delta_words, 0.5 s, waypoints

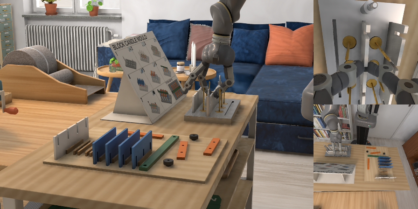R 197 398 1683, -11 99 5, -95 -12 28, 1, tips 0 -14 175, 30 94 177, 0 10 177, -30 95 176. Camera 1264, 0 26 97, 100 1 0

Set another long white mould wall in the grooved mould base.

R up 11 open 3t500498500i500500500m500501500r500500500
